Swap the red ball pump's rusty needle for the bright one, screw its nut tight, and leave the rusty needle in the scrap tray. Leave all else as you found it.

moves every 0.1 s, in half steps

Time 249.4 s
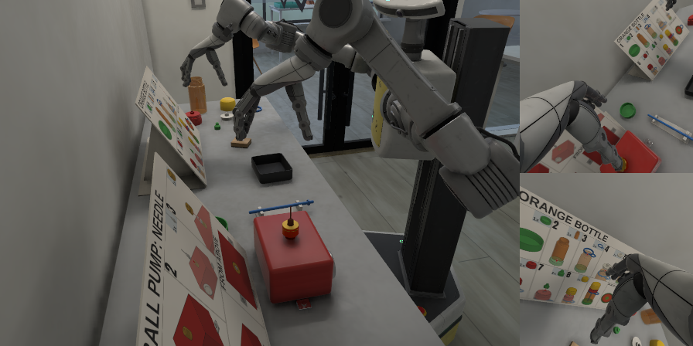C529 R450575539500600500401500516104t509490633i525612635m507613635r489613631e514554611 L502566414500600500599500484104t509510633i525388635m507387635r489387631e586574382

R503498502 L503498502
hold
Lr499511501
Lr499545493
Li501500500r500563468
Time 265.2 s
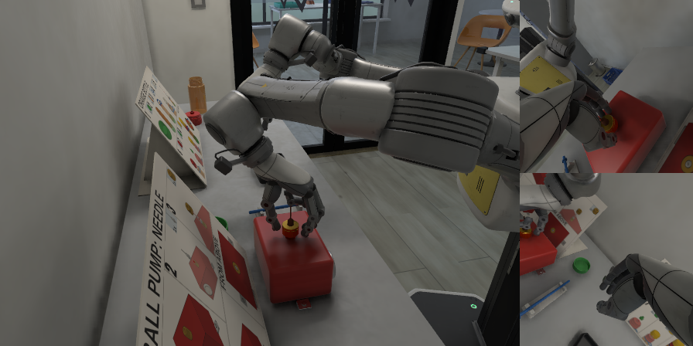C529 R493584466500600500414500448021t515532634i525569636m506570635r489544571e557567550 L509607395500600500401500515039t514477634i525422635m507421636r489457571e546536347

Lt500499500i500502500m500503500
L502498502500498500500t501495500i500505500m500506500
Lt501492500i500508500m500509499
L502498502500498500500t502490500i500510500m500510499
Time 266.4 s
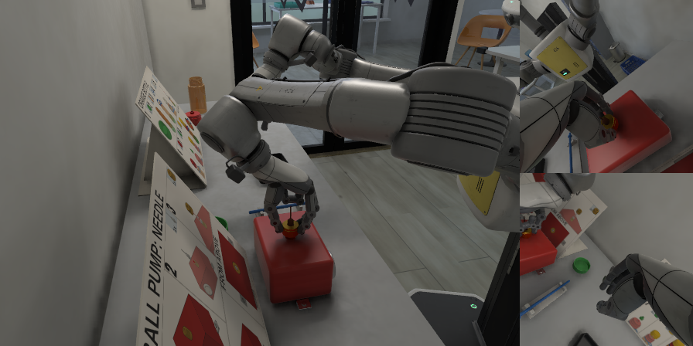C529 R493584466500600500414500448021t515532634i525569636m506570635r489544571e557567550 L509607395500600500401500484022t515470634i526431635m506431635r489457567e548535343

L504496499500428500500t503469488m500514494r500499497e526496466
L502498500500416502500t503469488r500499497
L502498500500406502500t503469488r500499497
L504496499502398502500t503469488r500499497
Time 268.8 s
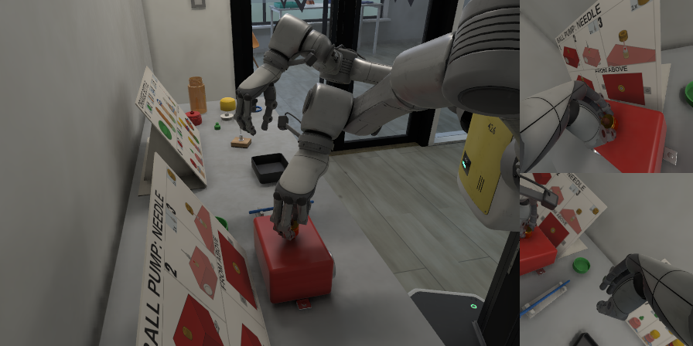C529 R493584466500600500414500449021t515532634i525569636m506570635r489544571e557567550 L509606395499600501539499592022t515470634i526431635m507431635r489453560e559518345

L502498502497396496500t503470489e463478598
L502498502498400498500t503469489e478468601
L502498502498434500500t503469489e489474576
L502498502498474500500t503469489
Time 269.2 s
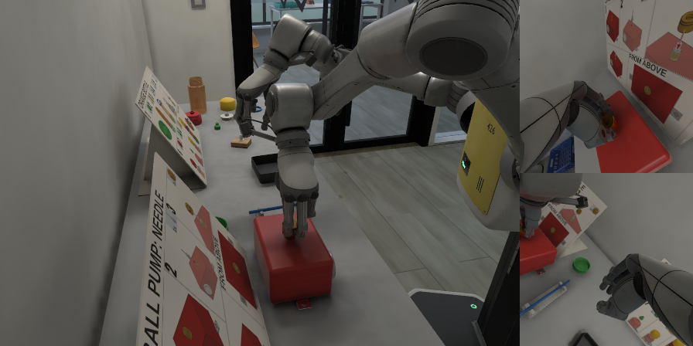C529 R493584466500600500414500448021t515532634i525569636m506570635r489544571e557567550 L509606395499600500482500598022t515469634i526431635m507431635r489453560e555512362

Lt503470489
L502498500500500498500t503470489
Lt503469489
Lt503469489
Lt502475492i497513496m500512495
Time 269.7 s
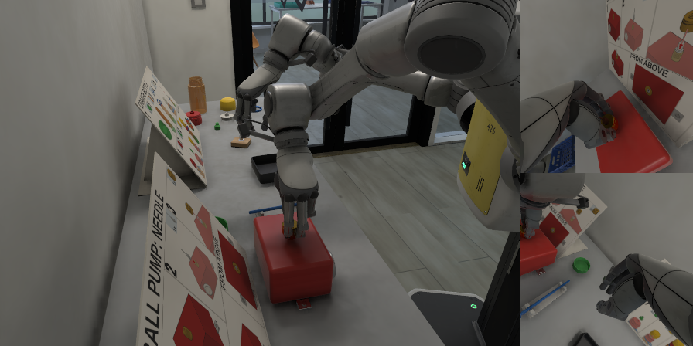C529 R493584466500600500414500449021t515532634i525569636m506570635r489544571e557567550 L509606395500600500481500598022t515470634i526431635m507431635r489453560e555512363

Lt501490498i499505499m500505499
L502496502500508500500t500501500i501500500m499500500
L502496500500544500500i500499500m500499500
L502498500500586500500
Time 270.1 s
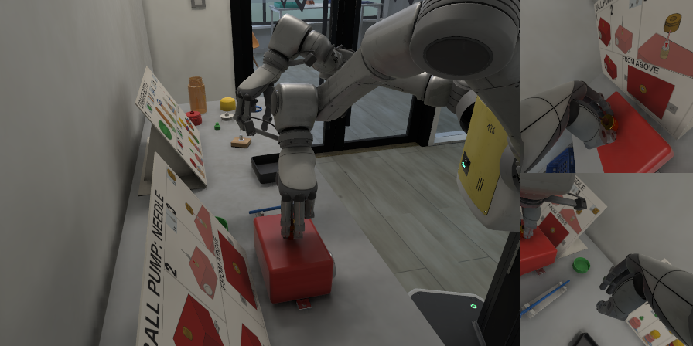C529 R493584466500600500414500448021t515532634i525569636m506570635r489544571e557567550 L509606395500600500503500600026t515472634i527430636m506429636r489453560e556512361

L504498499500608502500t500500499i499499500m500499500e530506430
L504498501500612502500t500502500i500498500m500498500
L504498501500612500500t499505499i500493499m500494499r500501503e533550385
L502500500502612500500t499505500i500493499m500494499r500501505
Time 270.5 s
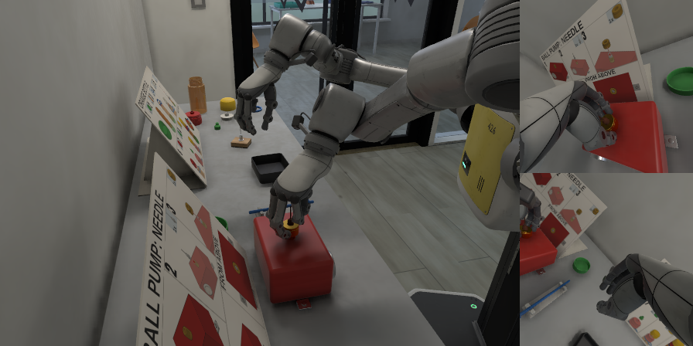C529 R493584466500600500414500448021t515532634i525569636m506570635r489544571e557567550 L509606395501600499568500573032t514474634i526426635m506426635r489453561e563516342

L502500498502612502500t500503500i499495500r500501506
L504498499502614502500i499499500r500501505
L504498499502614502500t500499500r500502505e570558406
L502498500502612500500i500501500r500502504e562556424
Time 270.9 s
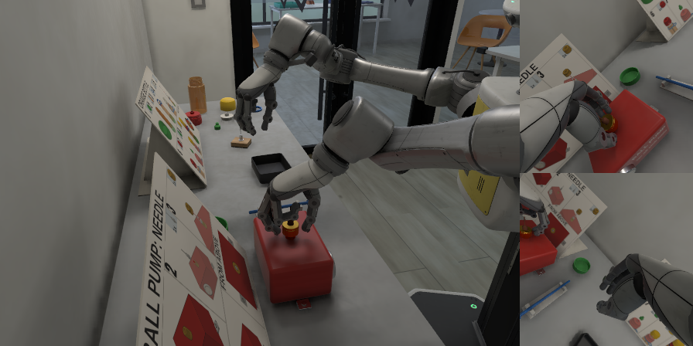C529 R493584466500600500414500448021t515532634i525569636m506570635r489544571e557567550 L509606395501600498599499488038t514477634i525422635m506422635r489456569e575529319

L502498500502604502500
L502498498504594499500
L500496498502590500500
L498496500502586502500e492508500
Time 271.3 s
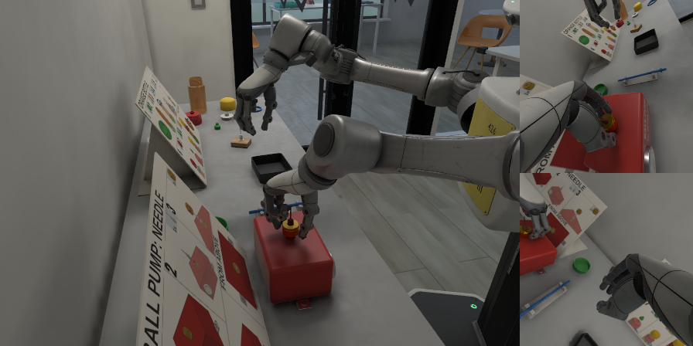C529 R493584466500600500414500448021t515532634i525569636m506570635r489544571e557567550 L509606395500600498568499427038t514476634i526422635m506422635r489457571e583535312

L498496500502584500500e472522504
L500498500502588498500e455536507
L503498504502596498500
L503498505502604498500
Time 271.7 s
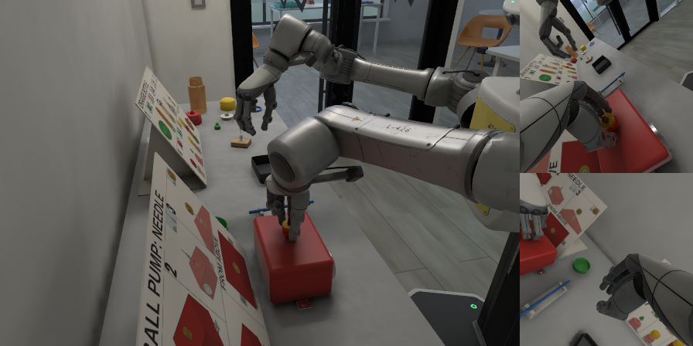C529 R493584466500600500414500448021t515532634i525569636m506570635r489544571e557567550 L509606394499600499508499400038t514476634i526423635m506422635r489457571e576541313

L503496505502610498500
L503496505501612496500
L503498504499612496500
L503498504499612496500e414516577
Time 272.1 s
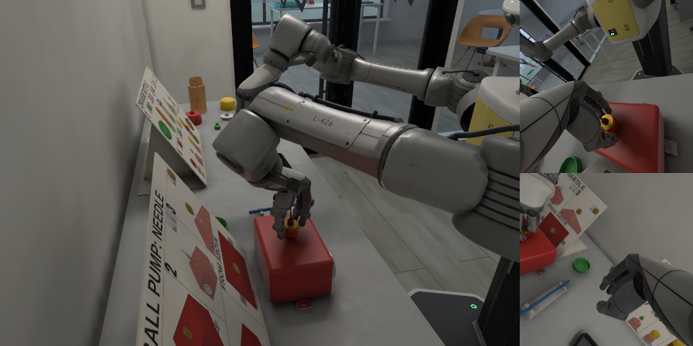C529 R493584466500600500414500449021t515532634i525569636m506570635r489544571e557567550 L509606394498600500440499420038t514476634i526423635m506422635r489457571e559545323

L503498504497614496500
L503498504498614498500e433504581
L503500504498614498500
L503496504496614499500e456496571
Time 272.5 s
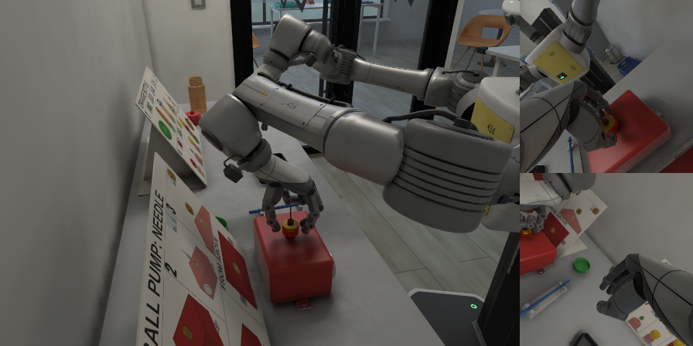C529 R493584466500600500414500449021t515532634i525569636m506570635r489544571e557567550 L509606395499600501400499501038t514476634i526423635m506422635r489457571e546547338

L503498504496612501500e472466569
L503496504496588501500e487454556
L505496503496544499500
L502498502498512498500
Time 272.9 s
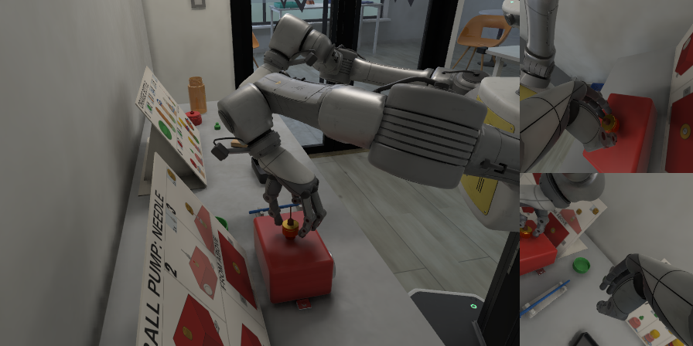C529 R493584466500600500414500449021t515532634i525569636m506570635r489544571e557567550 L509606395500600500413500549038t514476634i526422635m506422635r489457571e544540347

hold
hold
Lt500497500i500502500m500502500
L504498501500498500500t501494500i500506500m500506500
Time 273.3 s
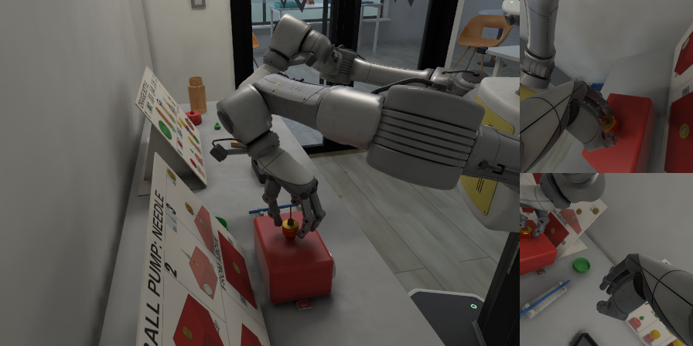C529 R493584466500600500414500449021t515532634i525569636m506570635r489544571e557567550 L509606395500600500413500549035t514475634i526424635m506423635r489457571e543540347

Lt501491500i500509500m500509500
L502498500500490500500t502490500i500510500m500511500
L502498500500452502500t500499500i500499500m500499500e503496495
L502498500500410502500t500496498i499500499m500498499r500500499
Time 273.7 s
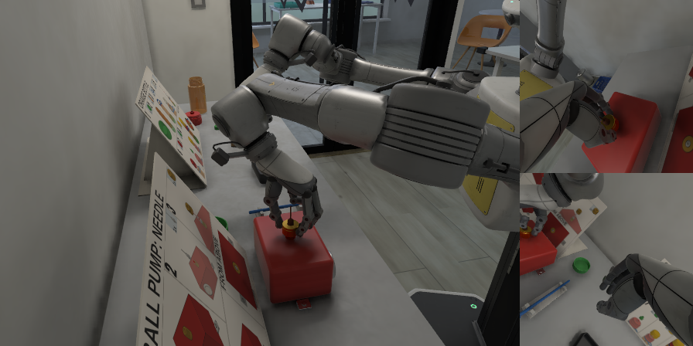C529 R493584466500600500414500448021t515532634i525569636m506570635r489544571e557567550 L509606395499600500404499526027t515472635i526428636m506429635r489457571e544540346

L502498500500390500500t501491497i499502498m500500498r500500497e522496467
L502498498500388500500t501489497m500503499
L504496499502388500500t501489498i499504499m500504499r500500497e541494444
L504496501502386500500t500491498i499505499r500500497
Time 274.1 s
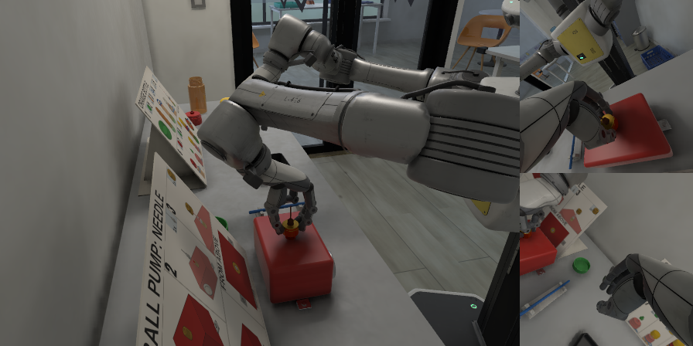C529 R493584466500600500414500448021t515532634i525569636m506570635r489544571e557567550 L509606395500600499415499447025t515470634i525429635m506429634r489457567e551538337

L504496501502386502500t500490498r500500497e563490432
L504496499502386502500t500490497r500499497
L504496499502388502500t500490497r500499497e579482438
L504496501502390502500t500491498r500499497
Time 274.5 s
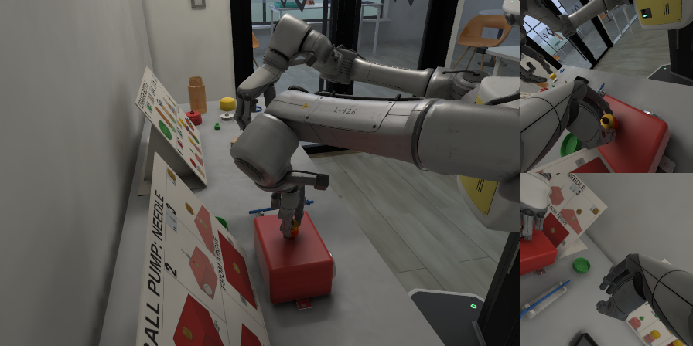C529 R493584466500600500414500448021t515532634i525569636m506570635r489544571e557567550 L509606395500600498481498402024t515470633i525429635m506429634r489456563e566535323

L504498501503396504500t500491498r500499497
L502498500503404504500t500491498e563478470
L502498502500412502500t500491498r500499499
L502498502500420502500t500492498m500504499r500499499
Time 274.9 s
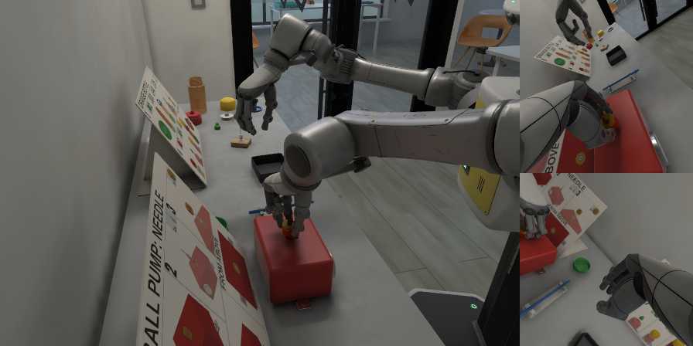C529 R493584466500600500414500448021t515532634i525569636m506570635r489544571e557567550 L509606394501600499542498409024t515469634i526428635m506429634r489455561e580530316

L505498503501426504500t500492498i499506499e526500486
L505498503501426504500t500492498e510528480
L505498503500418502500t500492498e490540482
L503498504500410502500t500491498i499505499e473530496
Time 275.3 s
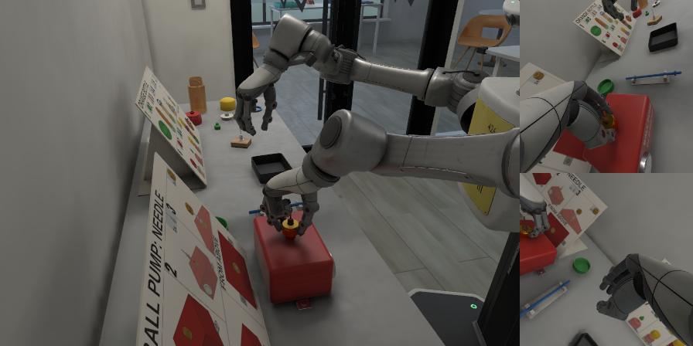C529 R493584466500600500414500449021t515532634i525569636m506570635r489544571e557567550 L509606395501600499588499453024t515469634i526428635m506429635r489454560e583534312

L503498504501402504500t500492498
L503498504500394502500t500491498
L501498504500390502500t500491498e427454579
L500498502498388500500t500491498
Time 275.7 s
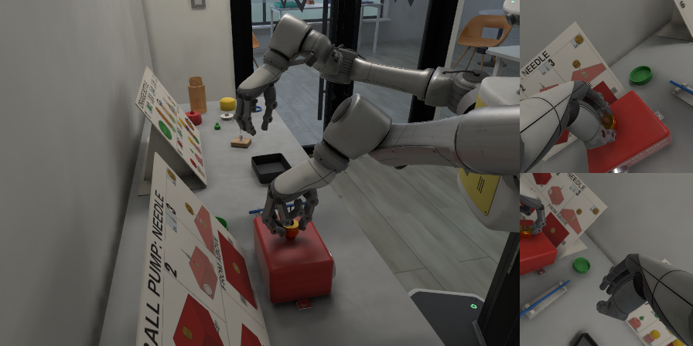C529 R493584466500600500414500448021t515532634i525569636m506570635r489544571e557567550 L509606395500600502596500529024t515470634i526429635m506430634r489454560e572531321

L502498502496388501500t500491498
L502498502496388499500t500490498e430452617
L502498502496386499500t500490498
L502498502496388499500t500490498e450460615
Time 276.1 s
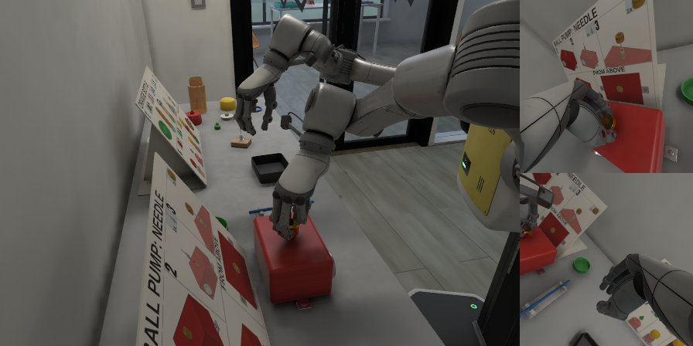C529 R493584466500600500414500449021t515532634i525569636m506570635r489544571e557567550 L509606395499600501543499590024t515470634i526429635m506430634r489454560e559521342

L502498502498404498500t500490498
L502498502498420498500t500490497
L502500502498430498500t500490498e482480571
L502498502498448498500t500490498e498464576
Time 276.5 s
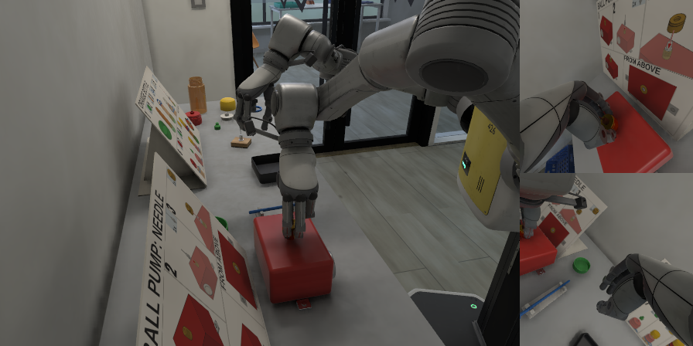C529 R493584466500600500414500449021t515532634i525569636m506570635r489544571e557567550 L509606395499600500492500600024t515470634i525429635m506430634r489454560e554516358

Lt499490498
L502498500500494498500t499491498
Lt499491498m500504498
L502498500500500500500t499492498
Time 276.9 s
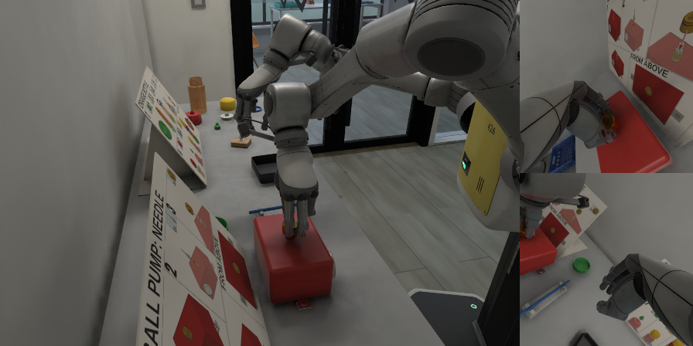C529 R493584466500600500414500449021t515532634i525569636m506570635r489544571e557567550 L509606395500600500481500598024t515470634i526429635m506429634r489454560e555513363

Lt500496499i500502500m500502500
L502496500500502500500t500499500i500499500m500500501
L502496500500532500500t500501500m500499500e507496492
L502498500500574500500i500499500
L504498499500602500500t500501500i500499500m500499500
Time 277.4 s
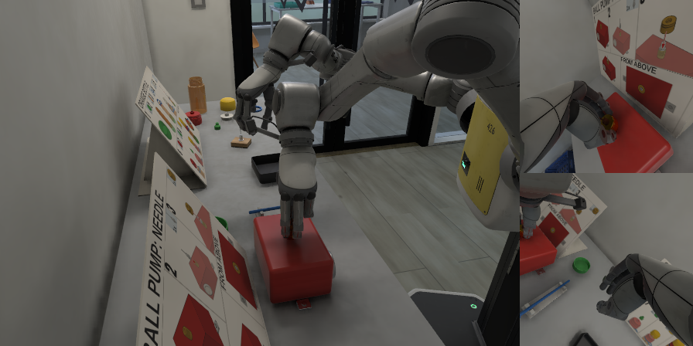C529 R493584466500600500414500448021t515532634i525569636m506570635r489544571e557567550 L509606395500600500498500600027t515472634i526428635m506428635r489454560e557512359

L504498499500612500500t500501500i500498500m500498500
L504498501500614502500t499504500i500495500m500495500r500501501e533542387
L504498499502614502500t499504500i500496500r500502505
L502498500502614502500r500502508
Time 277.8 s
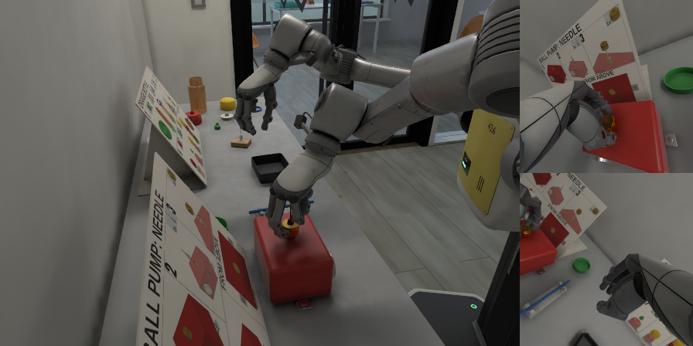C529 R493584466500600500414500448021t515532634i525569636m506570635r489544571e557567550 L509606395500600499578500562035t514475634i526423635m506424635r489455562e565519337

L502500500502612502500i500499500r500501508
L504500499502612500500r500501506
L504498499502612500500
L502496500502606502500
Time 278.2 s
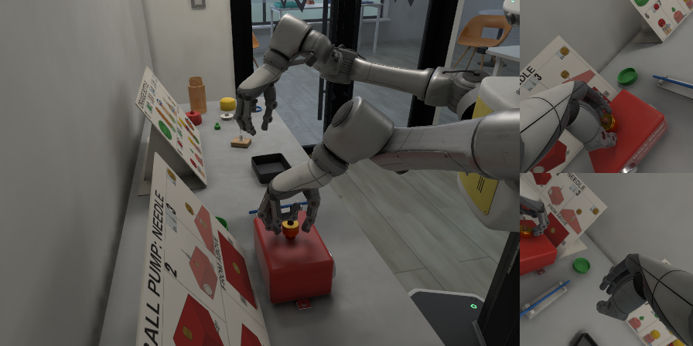C529 R493584466500600500414500449021t515532634i525569636m506570635r489544571e557567550 L509606395501600498600499495037t514476634i526423635m506423635r489457570e577532316

L500496500504598501500
L500496500504592499500
L500496500502586500500e499508496
L500496500502584502500e482520500
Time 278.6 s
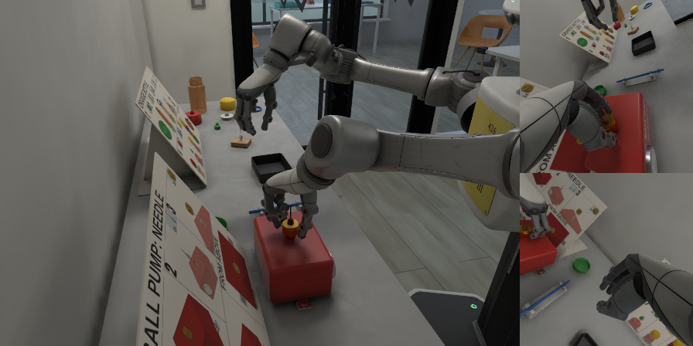C529 R493584466500600500414500449021t515532634i525569636m506570635r489544571e557567550 L509606395500600498566499425038t514477634i526422635m506423635r489457571e582535311

L500496500502586500500e464532503
L500496502502594498500e442536516
L503496505502602498500
L503496505502608498500
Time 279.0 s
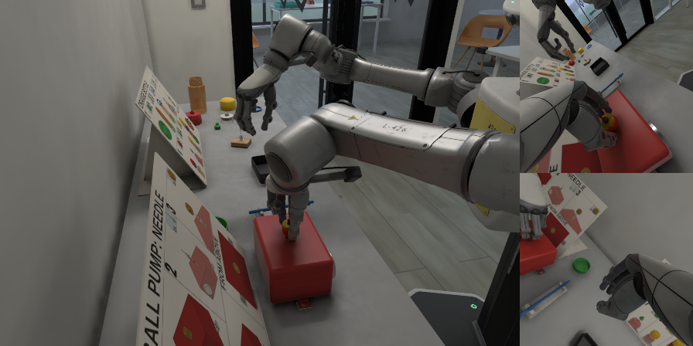C529 R493584466500600500414500449021t515532634i525569636m506570635r489544571e557567550 L509606394499600499504499400038t514477634i526422635m506423635r489457571e573542314

L503496505502612498500
L503496505499614496500e407518571
L503498504497614496500
L501496504497614496500e419516580
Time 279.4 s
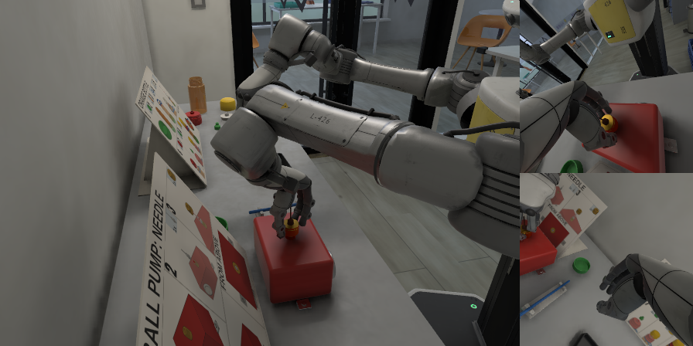C529 R493584466500600500414500449021t515532634i525569636m506570635r489544571e557567550 L509606394498600500429499429038t514477634i526422635m506423635r489457571e556546326

L501498504498614498500e429506582
L503498504498614498500
L505496503498614498500e451502569
L503498504496612499500e467476568
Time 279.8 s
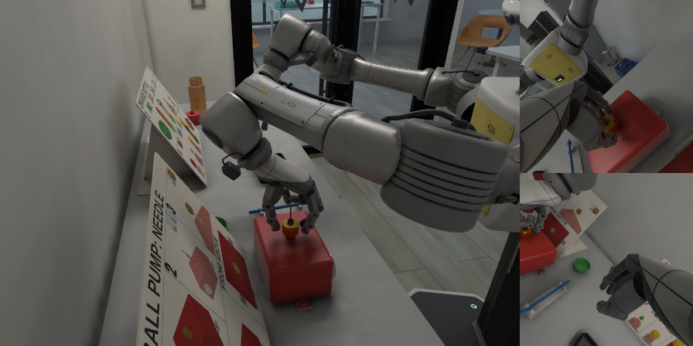C529 R493584466500600500414500449021t515532634i525569636m506570635r489544571e557567550 L509606395499600501400499505038t514477634i526422635m506423635r489457571e545547340

L503498504496600499500e483454563
L503496504496558499500
hold
L502498500
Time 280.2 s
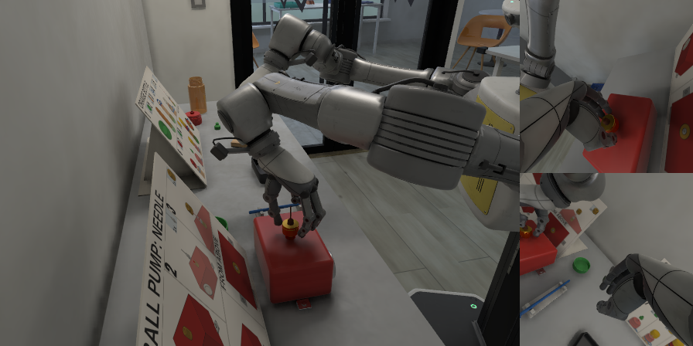C529 R493584466500600500414500449021t515532634i525569636m506570635r489544571e557567550 L509606395500600500413500548038t514477634i526422635m506423635r489457571e543540347

L502498500500500500500
hold
hold
Lt501497500i500502500m500502500
L502498502500498500500t501493500i500506500m500505500
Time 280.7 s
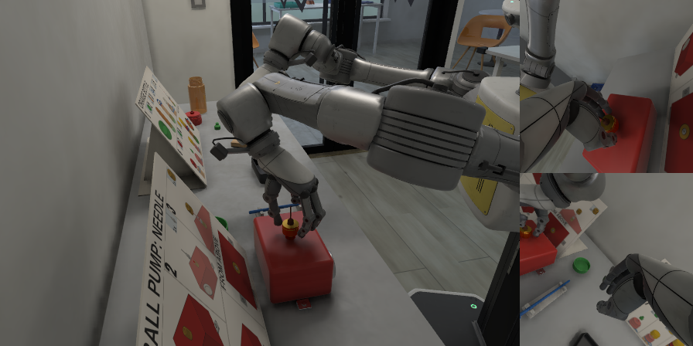C529 R493584466500600500414500449021t515532634i525569636m506570635r489544571e557567550 L509606395500600500413500549037t514476634i526423635m506423635r489457571e543540347

Lt502490500i500509500m500508500
L502498502500490500500t502489500i500510500m500510500
L504498499500452500500t500498499i499500500m500499500e503498495
L504500499500412502500t500494498i499501499m500499499r500499499
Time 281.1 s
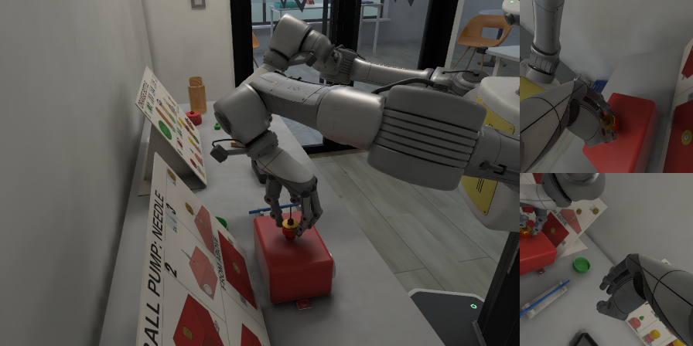C529 R493584466500600500414500449021t515532634i525569636m506570635r489544571e557567550 L509606395500600500406500535025t515471635i526429636m506430636r489457571e544540346

L502500500500392500500t501489496i499502498m500501498r500500497e524494466
L502498500502386500500t501488497i499504499
L504496497502386500500t501487497i499506499m500504499r500500497e543494442
L505496497502388500500t501488497r500500497
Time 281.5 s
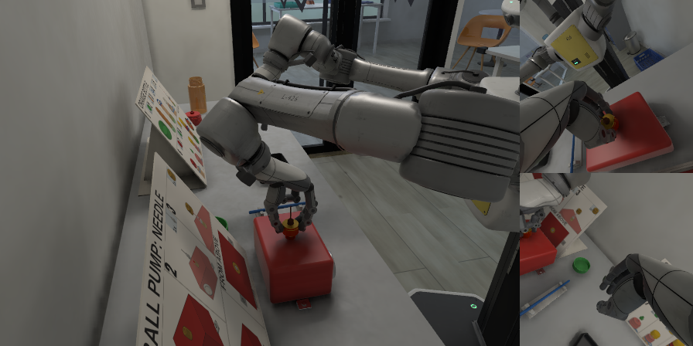C529 R493584466500600500414500449021t515532634i525569636m506570635r489544571e557567550 L509606395500600499410499456025t515470634i525429635m506429634r489457568e551538336

L504496499502388502500t501488497r500500497e564488434
L504496499502386502500t501488497r500499497
L506498499502386502500t501488497r500499497e579484437
L506498499502388502500t501488497r500499497
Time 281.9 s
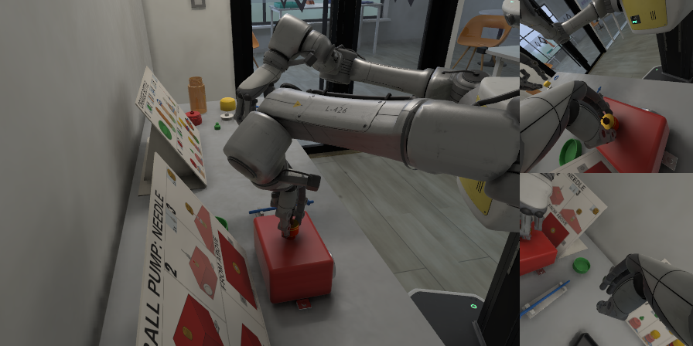C529 R493584466500600500414500448021t515532634i525569636m506570635r489544571e557567550 L509606395500600499472499404025t515470634i525429636m506429634r489456564e566535322

L506498499500396502500t500489497r500499497
L504498499500404502500t500489497e564478472
L504498501503414504500t500490498r500499499
L505498503503420504500t500490498r500498499
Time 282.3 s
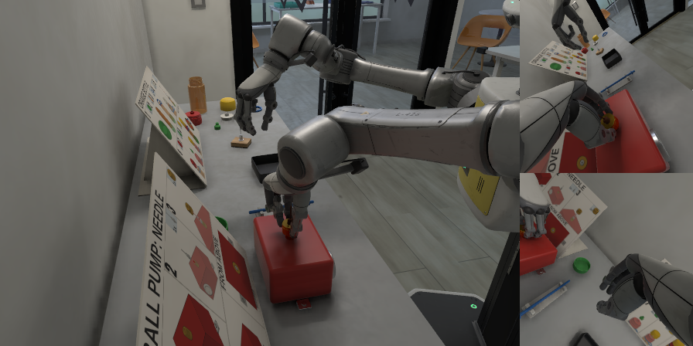C529 R493584466500600500414500448021t515532634i525569636m506570635r489544571e557567550 L509606394501600499542499409024t515469634i526428636m506429635r489455561e580531315

L507498503500426502500t500490498e522498487
L507498505500426502500t500490498e507522482
L505500505500418502500t500490498e490538484
L505498503500410502500t500489497e473532497
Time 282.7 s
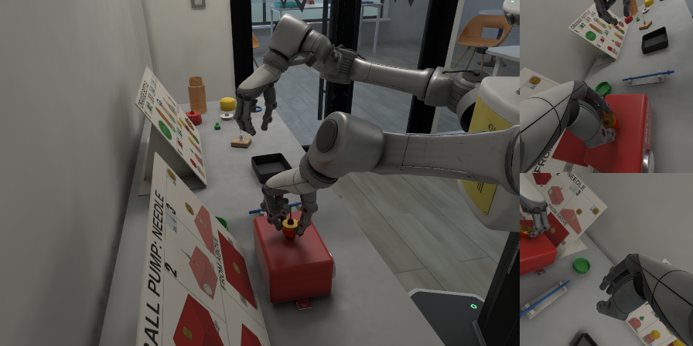C529 R493584466500600500414500448021t515532634i525569636m506570635r489544571e557567550 L509606394501600499580499439025t515469634i525428636m506429635r489453560e583534312

L503498504500402502500t500490497
L503498505498394502500t500490497
L503498505498388502500t500490498e425456579
L501498504498388502500t500490498
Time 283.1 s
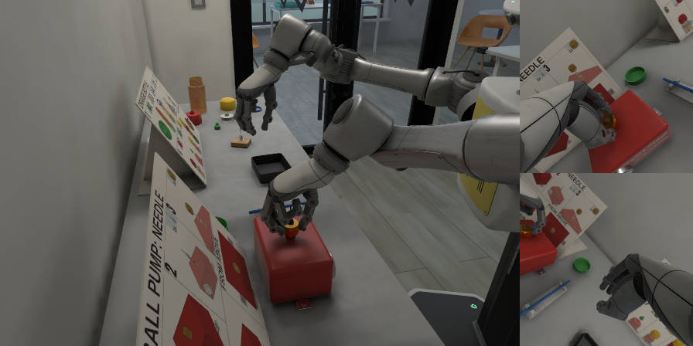C529 R493584466500600500414500449021t515532634i525569636m506570635r489544571e557567550 L509606395501600501600499509025t515470634i525428636m506429635r489453560e572531321

L501498504498388500500t500489497e425444610
L501498504496388501500t500489497
L501498504496386499500t500488497
L500498502496388499500t500488497i500505498e452462612
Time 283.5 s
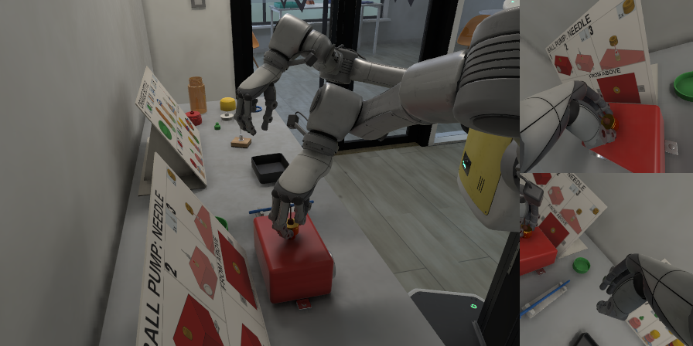C529 R493584466500600500414500449021t515532634i525569636m506570635r489544571e557567550 L509606395500600501552499585025t515471634i525429636m506430634r489453560e559522342

L500498502498404498500t500488497
L500498502498422500500t500488497
L502500502498432498500t500488497e481482567
L500498500498448498500t500489497e498460576
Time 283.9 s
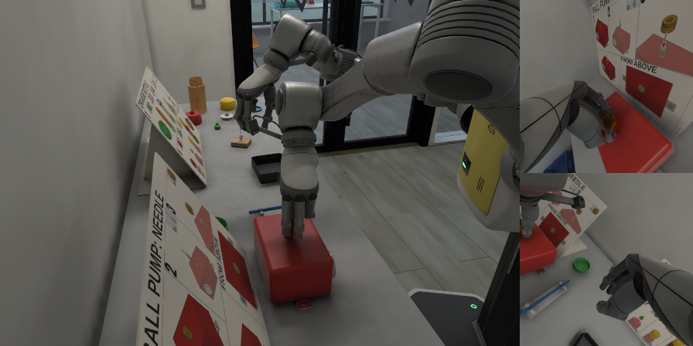C529 R493584466500600500414500449021t515532634i525569636m506570635r489544571e557567550 L509606395500600501493499600024t515470634i526429635m506430634r489453560e554516357

L500496500498474500500t500489497
Lt499489497
Lt499489498i499506499
Lt499489498
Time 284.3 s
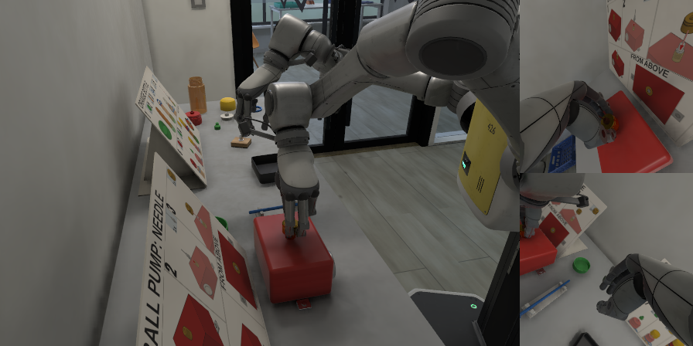C529 R493584466500600500414500449021t515532634i525569636m506570635r489544571e557567550 L509606395500600500481500598025t515470634i526429635m506430635r489453560e555512362

Lt500494499i499503500m500502500
L500496500500502500500t500500499i500499500m500499500
L500496500500526500500
L500498500500570500500t500500499m500499500e518498468
L502498500500602500500t500501500i500499500m500499500
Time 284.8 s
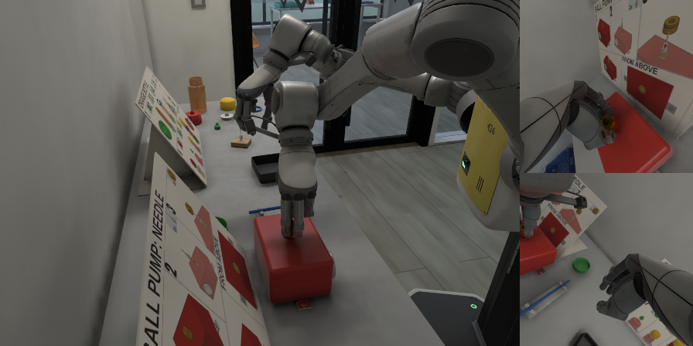C529 R493584466500600500414500448021t515532634i525569636m506570635r489544571e557567550 L509606395500600500505500600027t515472634i526428635m506428635r489453560e557512359

L506496499500612502500i500498500m500499500
L504498499500614502500t499504501i500495500m500496500
L504500501500614500500t499503500i500497500e538556380
L502500502500612500500i500498500m500497500r500502505
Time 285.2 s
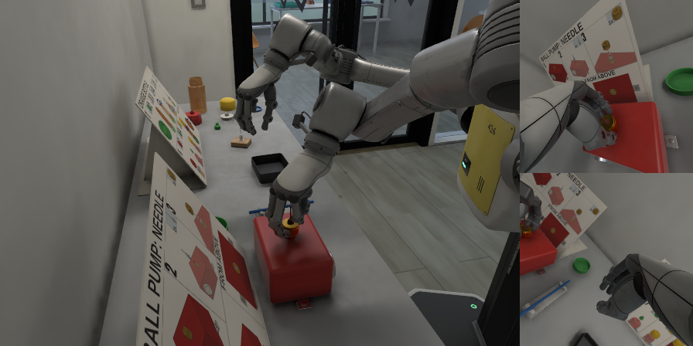C529 R493584466500600500414500448021t515532634i525569636m506570635r489544571e557567550 L509605395501600499577500564035t514475634i526424635m506424635r489453560e564518338

L502498500502614502500i500499500
L504498499502614502500m500499500r500501506
L504498499502614502500r500501506e568554416
L502498500502608502500r500501505
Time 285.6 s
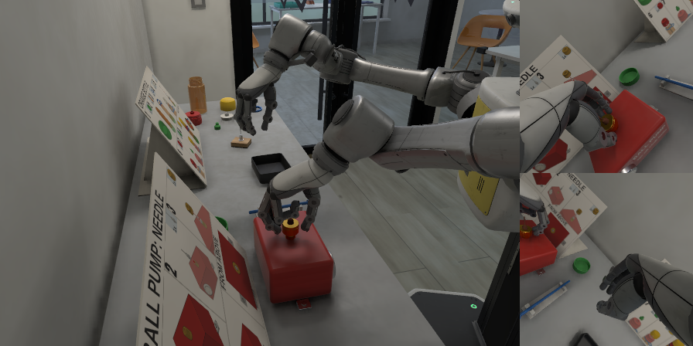C529 R493584466500600500414500448021t515532634i525569636m506570635r489544571e557567550 L509606395501600498599499487036t514476634i526423635m506423635r489455567e577531317

L502496500504598499500r500501504
L502496500504590499500r500501502
L500496500502584502500e501506496
L498496500502582502500e484516499
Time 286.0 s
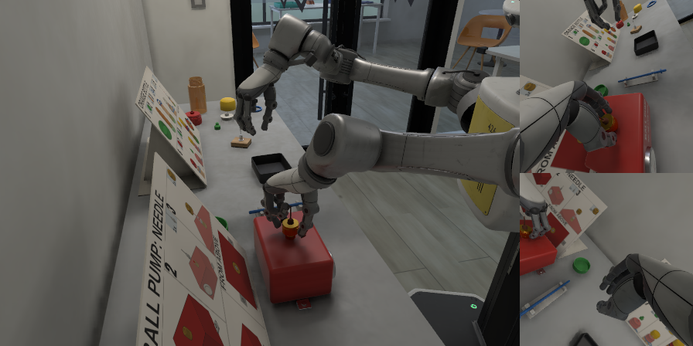C529 R493584466500600500414500449021t515532634i525569636m506570635r489544571e557567550 L509606395500600499569499427036t514476634i526423635m506423635r489457571e583534312

L500496500502586500500e464530503
L502498502500594498500e446534513
L503496504500600498500
L504496507502606498500
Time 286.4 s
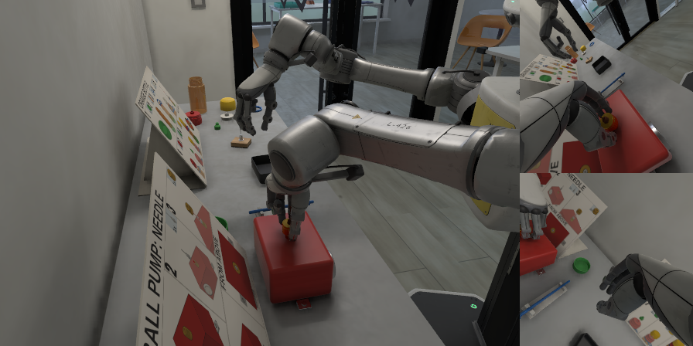C529 R493584466500600500414500449021t515532634i525569636m506570635r489544571e557567550 L509606394498600498508499400037t514476634i526423635m506423635r489457571e574540314

L504496507501612496500
L503496504499614496500e407516571
L501498504499614496500
L503498504500612498500e418514578
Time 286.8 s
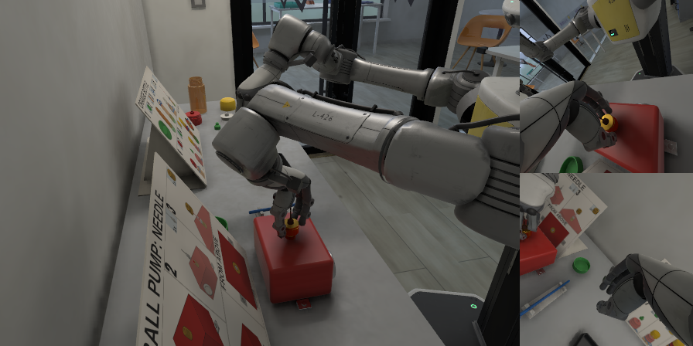C529 R493584466500600500414500449021t515532634i525569636m506570635r489544571e557567550 L509605394499600500433499426037t514476634i526423635m506423635r489457571e557544326

L503498504498614498500e427510581
L503496504496614499500e439502580
L503498504496614499500
L503498504496614499500e461494565
